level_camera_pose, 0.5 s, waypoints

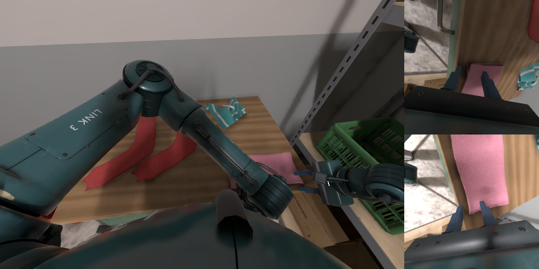R 323 467 224, -24 87 44, -10 -47 88, 38. L 112 462 203, -5 88 47, -10 -47 88, 46. Base. Camera 1293, 0 73 68, 100 0 0
R581617306476587544490453588038 L528616301495588547490453588046 B500500500

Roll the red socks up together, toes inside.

R583602311483598506482491598038 L530601301499600508477492597046
